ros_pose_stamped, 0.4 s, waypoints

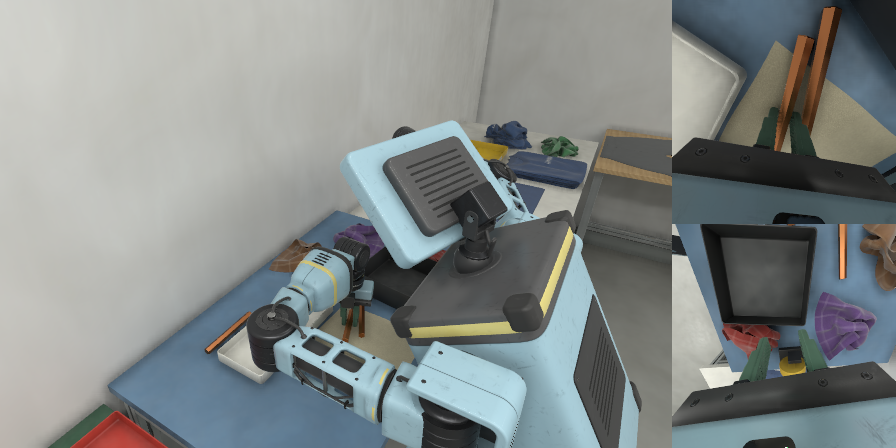R 426 -339 207, 0 1 -100, 99 16 0, 40. L 427 -53 15, 0 1 -100, -93 -37 -1, 18. Base. Camera -28 707 821, 47 -72 -50, -84 -54 -1
right_pose: {position: {x: 0.4258, y: -0.3392, z: 0.2070}, orientation: {x: -0.647, y: -0.762, z: -0.005, w: 0.003}}
right_gripper: {position: 0.0402}
left_pose: {position: {x: 0.4270, y: -0.0531, z: 0.0152}, orientation: {x: -0.829, y: 0.560, z: 0.002, w: 0.006}}
left_gripper: {position: 0.0182}
base: {forward: 0.0000, left: 0.0000, turn_left: 0.000}

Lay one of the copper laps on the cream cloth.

right_pose: {position: {x: 0.4809, y: -0.2887, z: 0.1723}, orientation: {x: -0.648, y: -0.762, z: -0.006, w: 0.003}}
left_pose: {position: {x: 0.4141, y: -0.0427, z: 0.0475}, orientation: {x: -0.815, y: 0.580, z: 0.000, w: 0.003}}
left_gripper: {position: 0.0122}
